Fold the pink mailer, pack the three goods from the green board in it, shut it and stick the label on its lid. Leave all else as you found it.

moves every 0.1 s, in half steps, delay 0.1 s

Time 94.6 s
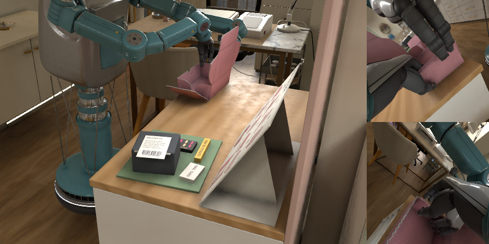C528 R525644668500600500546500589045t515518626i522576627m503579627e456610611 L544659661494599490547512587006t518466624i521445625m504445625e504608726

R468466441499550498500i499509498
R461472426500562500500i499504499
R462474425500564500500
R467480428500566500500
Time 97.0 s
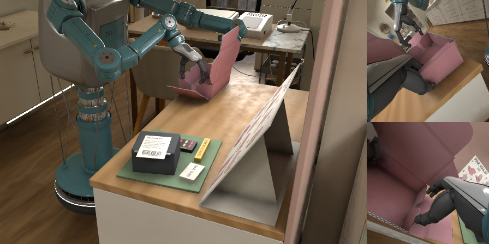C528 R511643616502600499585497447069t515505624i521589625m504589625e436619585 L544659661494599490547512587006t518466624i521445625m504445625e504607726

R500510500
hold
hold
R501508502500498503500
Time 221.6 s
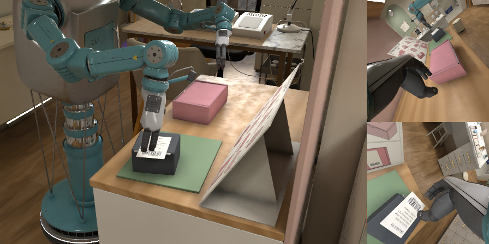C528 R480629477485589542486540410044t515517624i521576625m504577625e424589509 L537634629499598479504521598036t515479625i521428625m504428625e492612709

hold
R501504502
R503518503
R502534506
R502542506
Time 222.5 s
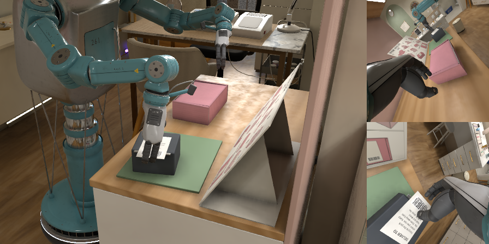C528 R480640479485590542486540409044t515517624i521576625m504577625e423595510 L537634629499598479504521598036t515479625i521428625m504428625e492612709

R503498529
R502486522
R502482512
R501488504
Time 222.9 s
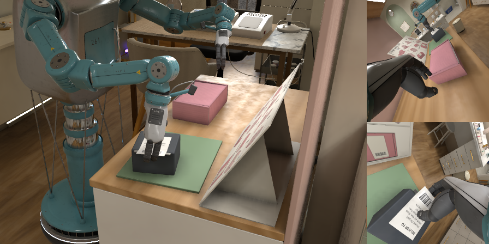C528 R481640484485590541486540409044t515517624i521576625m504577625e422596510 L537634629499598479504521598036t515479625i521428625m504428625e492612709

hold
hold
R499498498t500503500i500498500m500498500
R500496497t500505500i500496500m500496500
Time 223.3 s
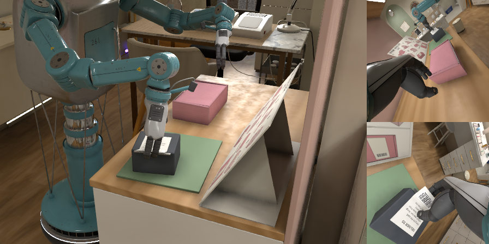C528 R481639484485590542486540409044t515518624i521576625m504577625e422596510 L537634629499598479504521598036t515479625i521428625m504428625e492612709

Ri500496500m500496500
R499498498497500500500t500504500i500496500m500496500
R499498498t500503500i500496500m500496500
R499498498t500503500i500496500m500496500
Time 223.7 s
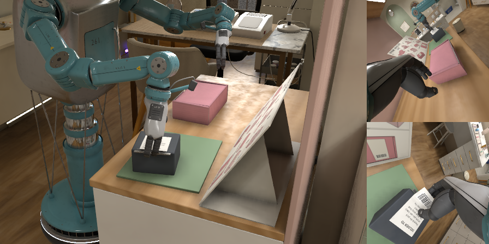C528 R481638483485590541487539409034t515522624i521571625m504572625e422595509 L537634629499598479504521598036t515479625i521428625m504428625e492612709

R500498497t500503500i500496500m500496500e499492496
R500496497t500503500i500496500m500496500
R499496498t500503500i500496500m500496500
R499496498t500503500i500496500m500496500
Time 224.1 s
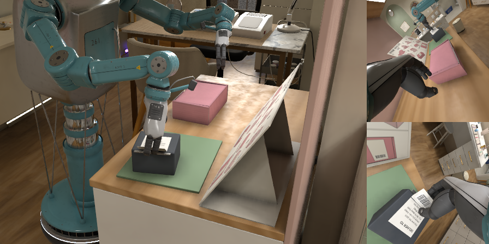C528 R481638483485590540486539409026t516526624i521566625m504567625e422594509 L537634629499598479504521598036t515479625i521428625m504428625e492612709

Rt500504500i500496500m500496500
R500498497498500501500i500496500m500496500
R500496497t499504500i500496500m500496500
R499496498t499504500i500496500m500496500
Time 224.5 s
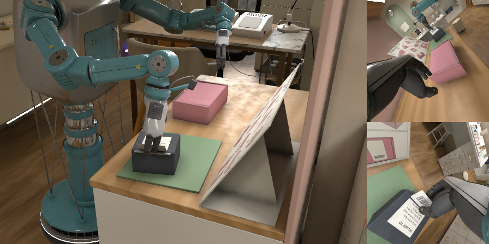C528 R481637483485590540486538409016t515530624i521561625m504561625e422594509 L537634629499598479504521598036t515479625i521428625m504428625e492612709

R499498498t500504500i500496500m500496500
R499498498t500504500i500495500m500496500
Rt500504500i500495500m500496500
Rt500504500i500495500m500495500
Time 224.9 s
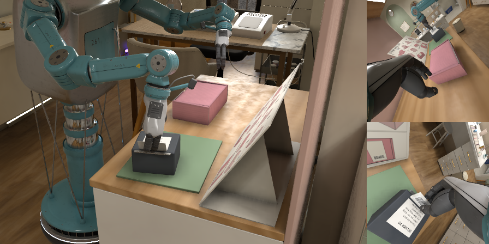C528 R480636482485590540486538409006t515535624i521555625m505557625e422594509 L537634629499598479504521598036t515479625i521428625m504428625e492612709

Rt500504500i500495500m500495500
Rt500504500m500495500
Rt500504500
Rt500502499i500497499m500500499
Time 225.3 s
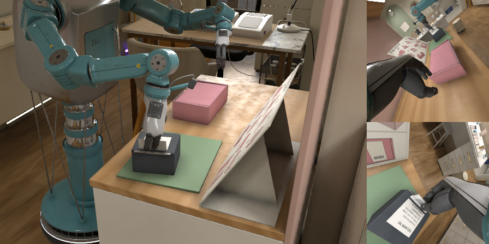C528 R480636482485590540486538409000t515538625i521552626m504551625e422594509 L537634629499598479504521598036t515479625i521428625m504428625e492612709

R500498500t500506498i499495498m500499499
R501486507t501510496i499493497m500498498
R501470514499500498500i499493497
R502462519t501510497i499492497m500497499
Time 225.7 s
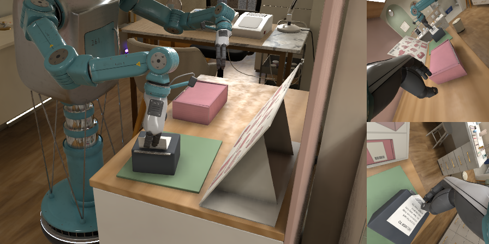C528 R480633484485591539486538408000t515539624i521551625m504551624e422593508 L537634629499598479504521598036t515479625i521428625m504428625e492612709

R504460520e501476494
R504462520e500464490
R501462517e496458488
R501462517e497458490
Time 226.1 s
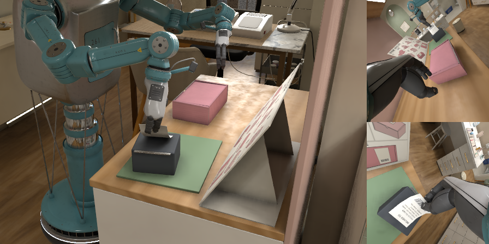C528 R481626487485591539487537408000t515540624i520550625m504551625e422589507 L537634629499598479504521598036t515479625i521428625m504428625e492612709

R503462516e502460493
R503462516e502462496
R502462512e502458496
R500460503e503460497
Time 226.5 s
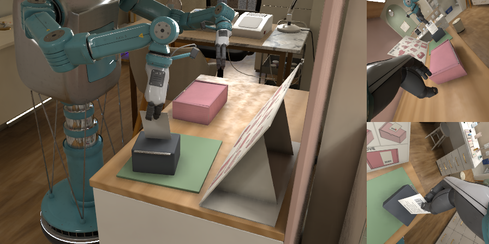C528 R482617491485591539487537408000t515540624i520550625m504551625e421578505 L537634629499598479504521598036t515479625i521428625m504428625e492612709

R499462496e503466500
R499476496
R500490500
hold
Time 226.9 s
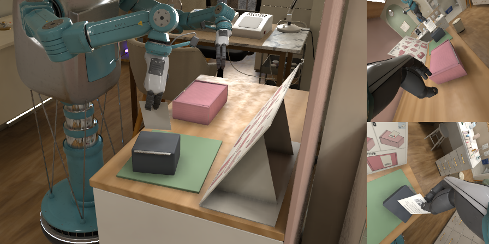C528 R481611490485591539486537408000t515540624i520550625m504551625e421573505 L537634629499598479504521598036t515479625i521428625m504428625e492611709

hold
R504502512501486502500e500492500
R512502524500468503500e498488501
R520502540498448501500e500480500
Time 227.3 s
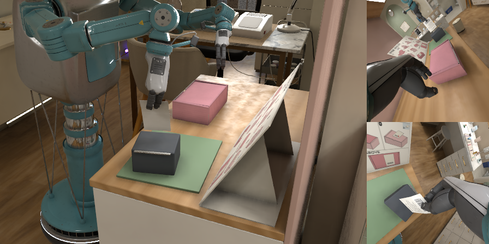C528 R482611493480591537496538407000t515540624i520550625m504551625e421572505 L537634629499598479504521598036t515479625i521428625m504428625e492612709

R525502552500432500500e500484500
R524502558501426502500e498492501
R524502558501424502500
R524502558501426502500
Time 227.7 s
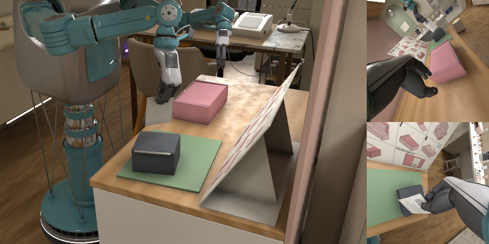C528 R486612503465590524538538415000t515540624i520550625m504551625e422570506 L537634629499598479504521598036t515479625i521428625m504428625e492612709

R522502559501426502500
R522502559501426502500
R522502559501426502500
R522504559501426502500
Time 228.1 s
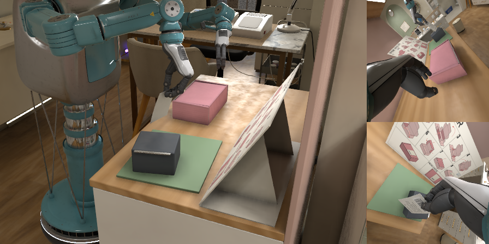C528 R492612516456590499580539453000t515540624i520550625m504551625e425571507 L537634629499598479504521598036t515479625i521428625m504428625e492612709

R521504560501426502500e512498508
R520504559501426502500
R520502559501426502500
R520502559501424502500
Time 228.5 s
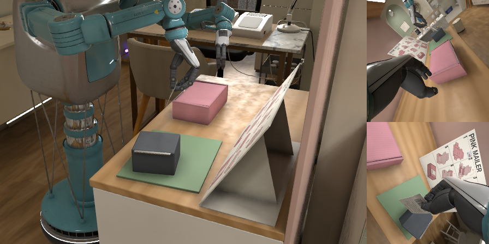C528 R497613528462589476592540502000t515540624i520550625m504551625e428571509 L537634629499598479504521598036t515479625i521428625m504428625e492612709

R518502557501424502500
R516502557501426502500t500509497i500494498m500496498
R516502557501426502500
R517504556500426500500
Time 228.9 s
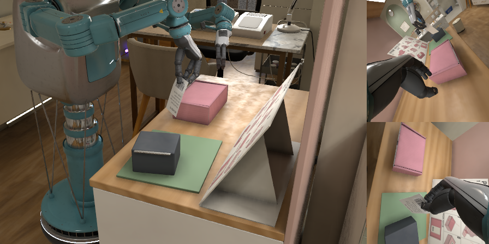C528 R500613538477589461579541545000t515540624i521551625m504551625e431572512 L537634629499598479504521598036t515479625i521428625m504428625e492612709

R516504554500426500500
R516502554500424500500
R516502554499424498500
R516504554499426498500
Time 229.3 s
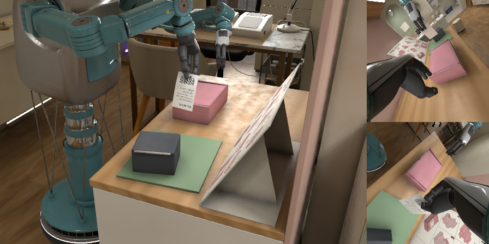C528 R505614550501589454543541580000t515540624i521551626m504551625e436574516 L537634629499598479504521598036t515479625i521428625m504428625e492612709

R516504551499426498500
R516502551497424500500
R516502551497424500500e532496536
R519502552500426500500
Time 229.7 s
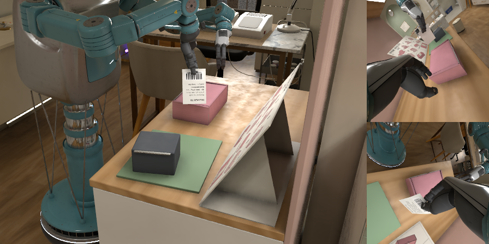C528 R510615563529588462488542590000t515540624i521551626m504551625e444575524 L537634629499598479504521598036t515479625i521428625m504428625e492612709

R519502549500426500500
R518502550499424498500e531492544
R519502549499424498500e529488548
R521502548499426498500e529492554
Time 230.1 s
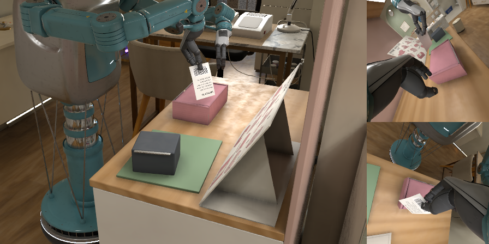C528 R515615574545588483442543570000t515540624i521551626m504551625e451574534 L537634629499598479504521598036t515479625i521428625m504428625e492612709

R519504546497428500500e527494558
R516502539497440500500
R513500528499456498500
R507500515499476498500
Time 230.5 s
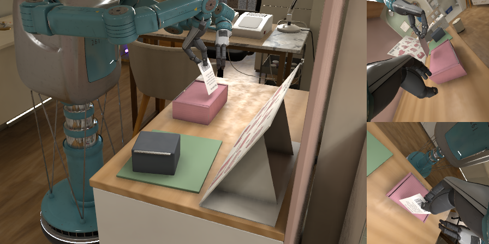C528 R518616583548588502419543541000t515540624i521551626m504551625e455573543 L537634629499598479504521598036t515479625i521428625m504428625e492612709

hold
hold
hold
R502514499500500500500 L494504471506508498500
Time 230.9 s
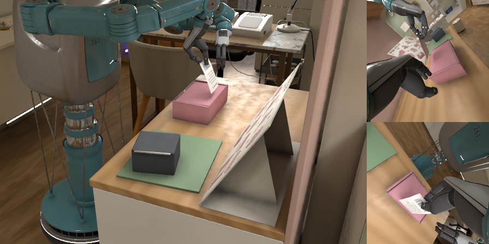C528 R519616584548588504417544535000t515540624i521551626m504551625e456573546 L537634629499598479504521598036t515479625i521428625m504428625e492612709

R504526499500498500500 L489506442510516497500
R505534496 L487508428513518497500
R503532497502498499500 L487508430513518497500
R488524504 L486506432513518497500
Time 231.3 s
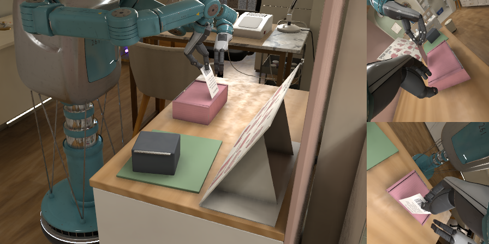C528 R520622584548587505417544534000t515540624i521551626m504551625e457576546 L535636616499599488517512598036t515479625i521428625m504428625e497610695

R475520510500498500500 L486506432512518496500
R469520512 L487506430512516496500
R470522511 L488506435512516496500
R475526510 L493504459509510498500
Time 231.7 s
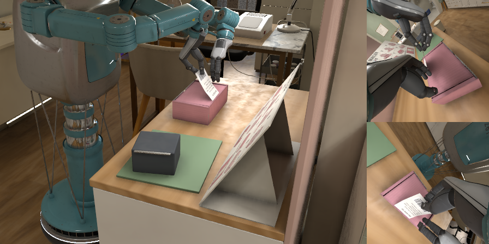C528 R514626586548587506417544533000t515540624i521551626m504551625e454580541 L532637601501600497529503596036t515479625i521428625m504428625e500606680

R478530508e493512485 L495502484
R482532510 L491504479
R485534507 L483506457
R488538502 L479508445
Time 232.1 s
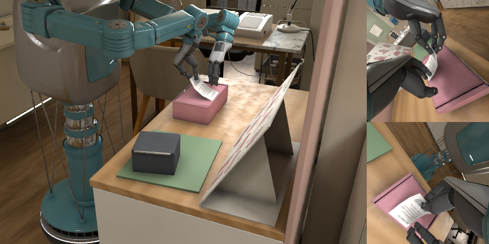C528 R510633588548587506416544533000t515540624i521551626m504551625e453583539 L529638595501600499530501595036t515479625i521428625m504428625e500606674

R493538501 L480508447
R497530503 L485516456
R500520500 L488524466
R500512500 L492530481
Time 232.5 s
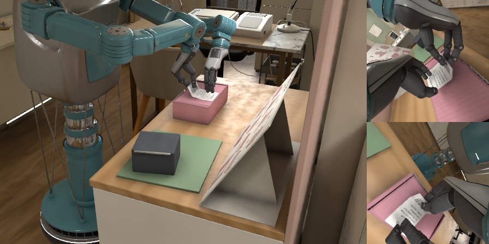C528 R509640588548587506416544533000t515540624i521551626m504551625e452587538 L526641586501600499530501595036t515479625i521428625m504428625e498606667

L497528490
L500516497
L500512500
Lm500498500
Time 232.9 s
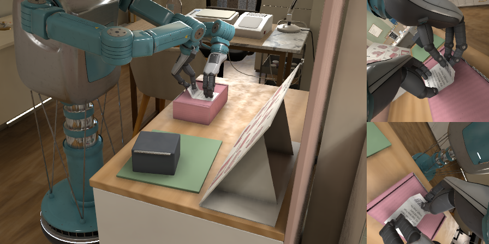C528 R509640588548587506416544533000t515540624i521551626m504551625e452587538 L525644584501600499530501595037t515480625i521428625m504429625e498607666

Lt500498499
Rt500506498i500495498m500497498
Rt500502499i500498499m500499499
Rt500499500i500501500m500501500 Lt501497500m500499501
Rt500499500i500502500m500502500 L501512502500500500500t501496500i500501500
Rt500498500i500502500m500502500 Lt501493499i500504499m500501500
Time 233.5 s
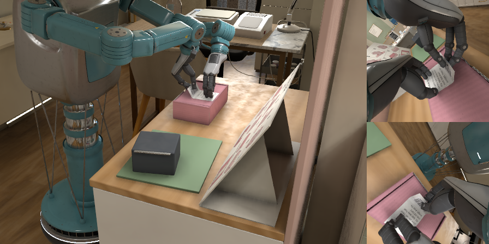C528 R509640588548587506416544533000t515538624i521551625m504552625e452587538 L525644584501600498530501595037t515480624i521428625m504428625e498607666

Rt500497500i500503500m500502500
Rt500494500i500508500m500507500 Lm500502500
Rt500489500i500519501m500511500 Li500501500
Rt500485500i500521499m501518500
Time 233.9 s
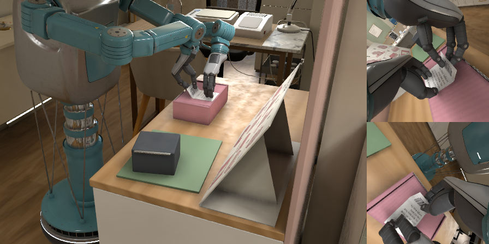C528 R509640588548587506416544533006t515535624i521555626m504556625e452587539 L526644584502600498531501595035t515480624i521432624m504428625e498607666

Rt500483500i499520498m501521498 Lt500493499
Rt500485500i500512499m501525497 L498512501
Rt500491500m501521497 Lt499496500i500499500
Ri500501501m500516498 Lt498499501i500498501m500499501
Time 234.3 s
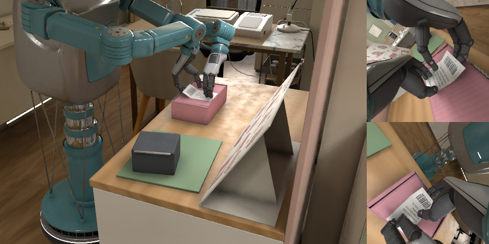C528 R509640588549587505417544533050t515515624i521580625m505581624e452587539 L525644584501600498531501595028t517474623i521432624m504430624e498607666

Rm499506500 Lt498501501
Rm499493502 Lt498502501i500498501
R493496504i500502500m499489502 Lt498503500i500498500m500498500
R482492507m500491502 Li500497500
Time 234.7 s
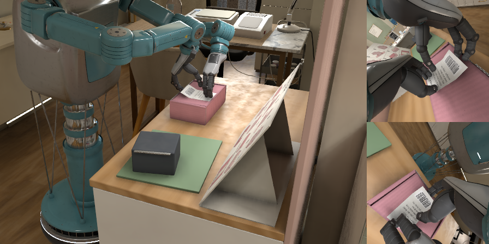C528 R509640588548587506417544533056t515513624i521579625m504589623e452587538 L525644584501600498531501595028t518474624i521431625m504430625e498607666

R478494508i500501500
R478498508 Lt498504501
R478500508
R479500506
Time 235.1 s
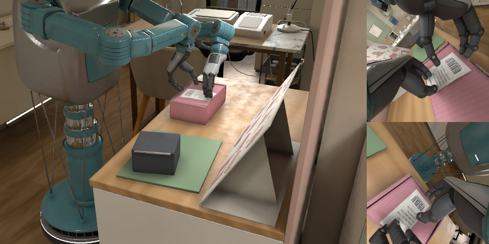C528 R504639590548587506417544533053t515513624i521581625m504580625e451588536 L525644584501600498530501595029t518474623i521431625m504429624e498607666

R481500508
R479494509
R474472506
R472450494e492472478 L503510503
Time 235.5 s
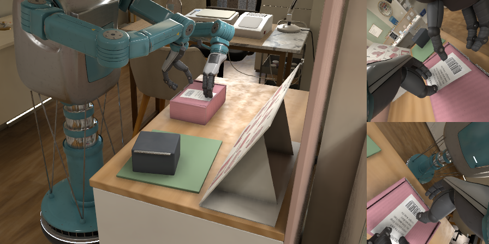C528 R499637592548587506417544533053t515513624i521581625m504580625e449587533 L525644584501600498530501595030t518474623i521430625m504429624e498607666

R485454466e485470469 L501498502499500498500
R502472436 L495484504499500496500
R514482419 L464482506t498504501i500499501
R517486414 L434494510t499502500i500499500
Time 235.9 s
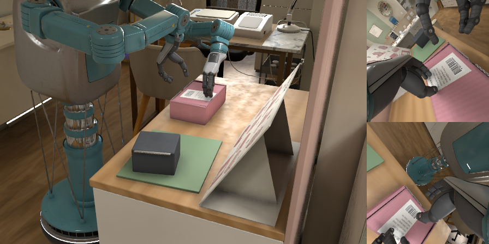C528 R496630585548587506417544533053t515513624i521581625m504580625e446583528 L525642584503600498530501595033t516477624i521429625m504428625e498607667

R518486411 L445510509
R517486414 L478520505
R513490430 L497522500
R509494451 L503514500
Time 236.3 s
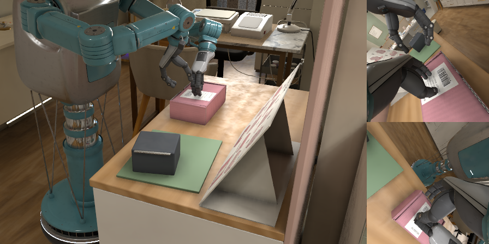C528 R500626564548587506416544533053t515513624i521581625m504580625e440581520 L515644586504600498530501595036t515479624i521428625m504428625e496613672

R505496475 L501500502
R502500490 L495486504e506492508
L469482512
L444490523
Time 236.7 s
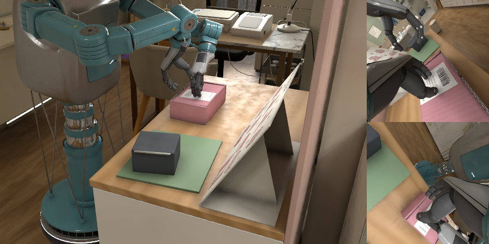C528 R501626559548588506416544533053t515513624i521581625m504580625e439581519 L514642587504600498530501595036t515479624i521428625m504428625e497612674

L454510517
L482520507
L498522501
L500518500
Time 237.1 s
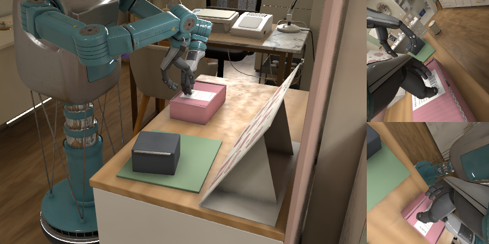C528 R501625560548587506416544533053t515513624i521581625m504580625e439581519 L507644589504600498530501595036t515479624i521428625m504428625e495615678

hold
hold
L501514502
hold
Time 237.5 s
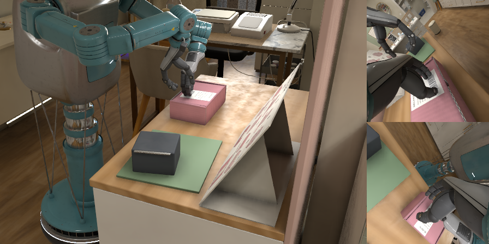C528 R501625560548587506416544533053t515513624i521581625m504580625e439581519 L506644589504600498530501595036t515479624i521428625m504428625e495615678

L501510502t500499501i500500501
L501492502
L502472506
L511450527498496501500
L523444554496490501500
